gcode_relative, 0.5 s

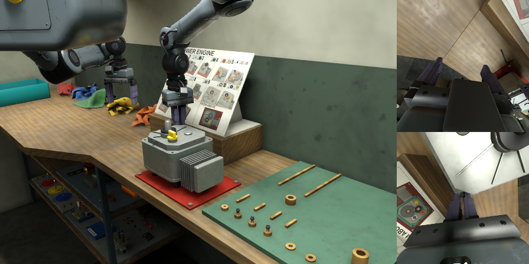R 510 -38 145, 0 1 -100, -74 67 0, 13. L 590 229 193, 0 0 -100, 0 -100 0, 94. Base. Camera -513 -499 521, 88 34 -34, 34 -94 -4

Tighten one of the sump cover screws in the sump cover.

T1 G91 G1 X2.5 Y-4.1 Z0.0 A-0.1 B0.2 C-27.4 S6.6
